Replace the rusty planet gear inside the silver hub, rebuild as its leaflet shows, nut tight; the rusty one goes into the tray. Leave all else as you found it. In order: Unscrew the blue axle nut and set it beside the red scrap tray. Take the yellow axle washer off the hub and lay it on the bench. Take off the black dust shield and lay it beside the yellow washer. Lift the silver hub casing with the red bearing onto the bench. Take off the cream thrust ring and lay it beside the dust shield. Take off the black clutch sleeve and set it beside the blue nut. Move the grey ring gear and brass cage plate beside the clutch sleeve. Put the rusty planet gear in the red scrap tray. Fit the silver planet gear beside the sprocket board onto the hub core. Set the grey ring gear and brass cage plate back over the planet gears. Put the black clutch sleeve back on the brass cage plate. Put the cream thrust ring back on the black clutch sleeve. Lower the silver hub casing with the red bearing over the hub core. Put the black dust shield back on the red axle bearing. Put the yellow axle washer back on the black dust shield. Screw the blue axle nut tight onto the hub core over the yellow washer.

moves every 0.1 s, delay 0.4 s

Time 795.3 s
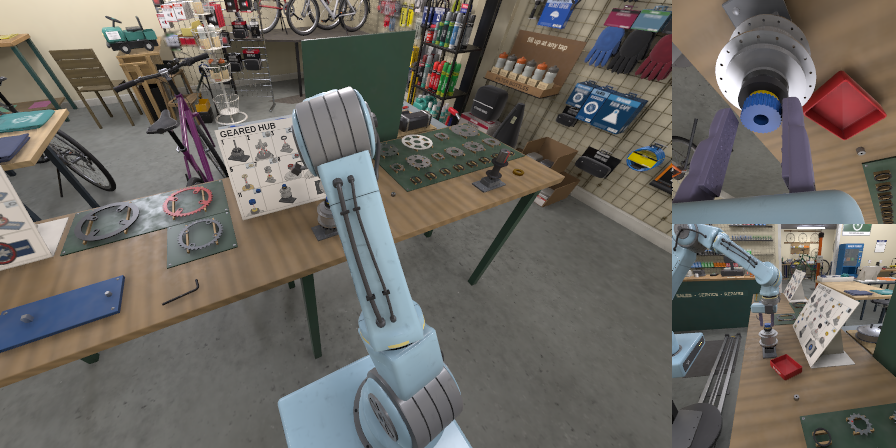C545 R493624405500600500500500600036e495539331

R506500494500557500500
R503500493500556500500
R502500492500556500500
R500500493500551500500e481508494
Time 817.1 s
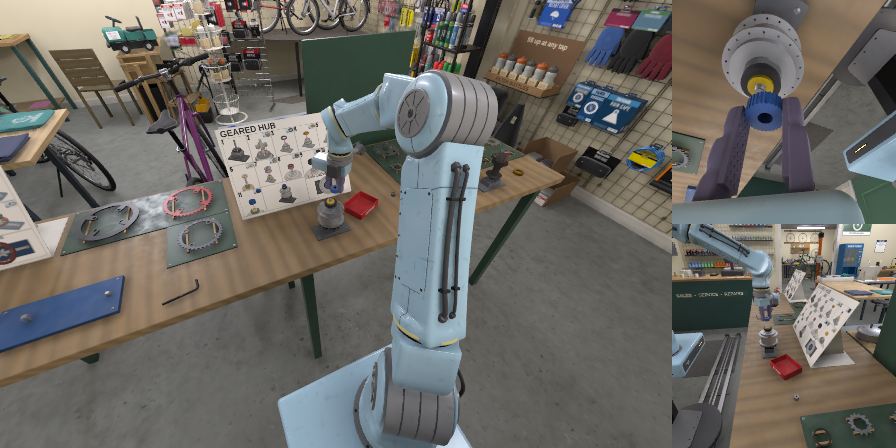C545 R500615400500600500584500446026e531533332

R516527501500554499500
R517527502500555499500
R517526503500555500500
R517529504500555500500
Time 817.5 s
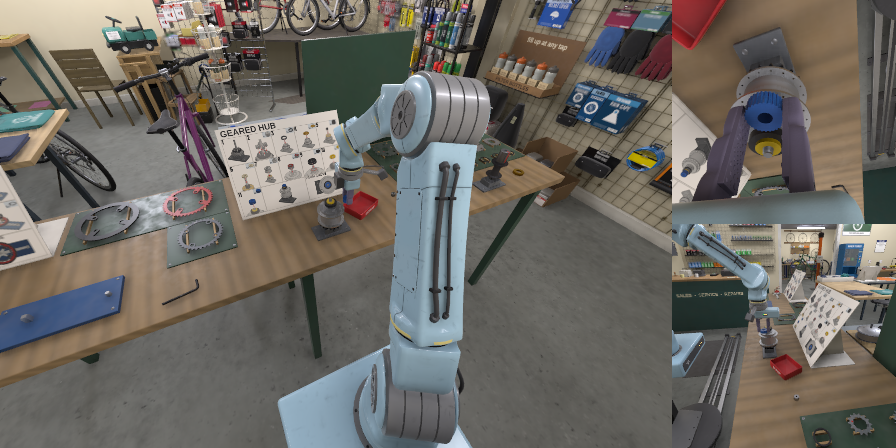C545 R508626399500600500522500402026e529533332

R517531505500553499500
R514533504500540499500
R508533503500522500500
R503527501500510500500
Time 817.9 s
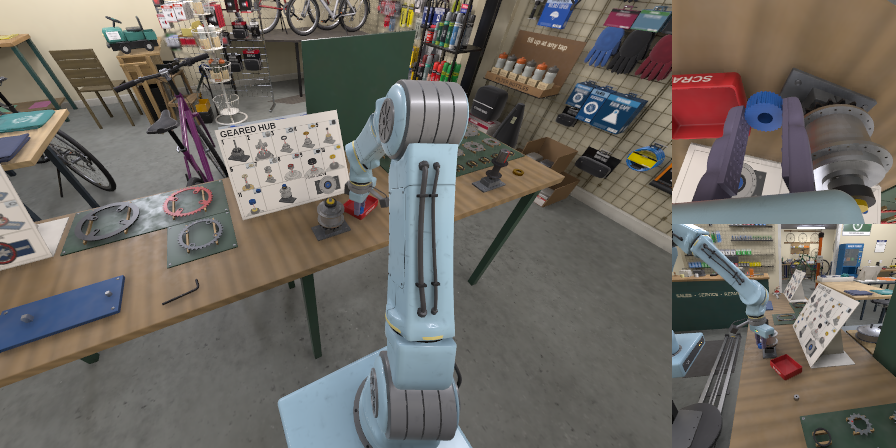C545 R516640400500600500434500425026e525538338

R501517500
R500509499
R500503500
hold
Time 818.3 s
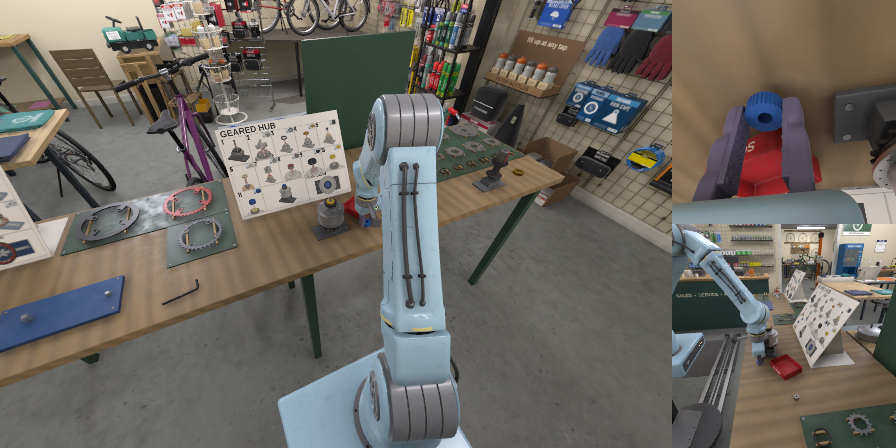C545 R520652401500600500410500457026e523543344

hold
R499500500500500500510
R499498499500500500508
R499490499
R498479500
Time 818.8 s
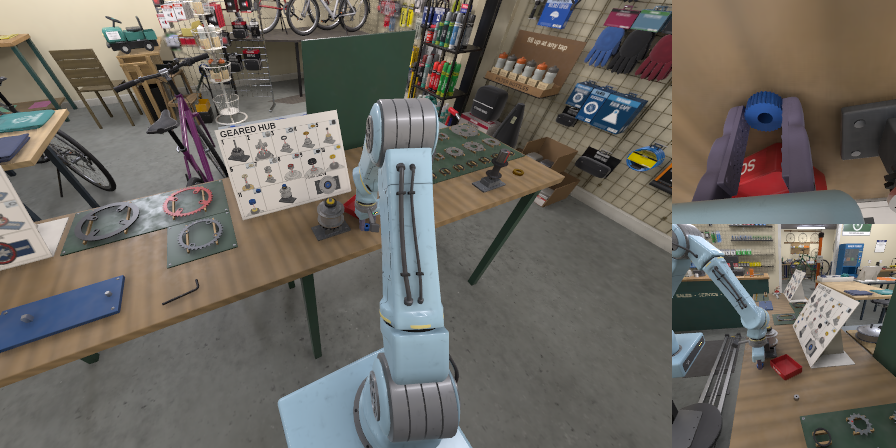C545 R520656402500600500409500458026e522545346

R495463500
R490450500
R479444499
R469449498
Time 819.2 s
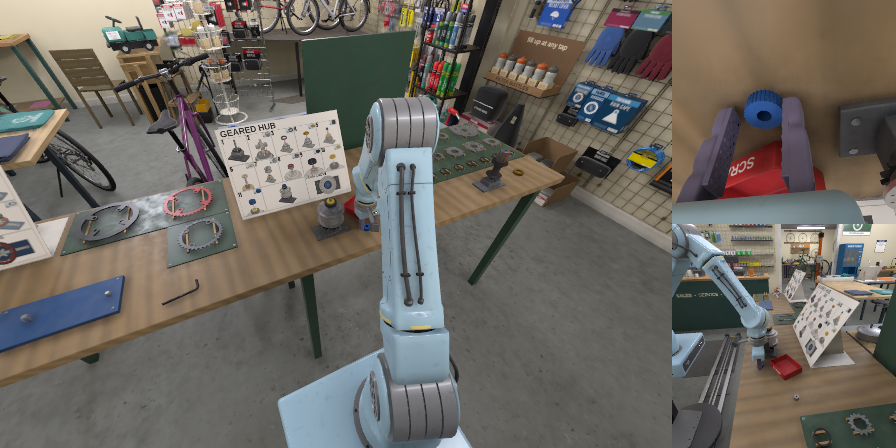C545 R520654401500600500409500458034e522544345

R458455498
R453463498
R456474498
R465488498
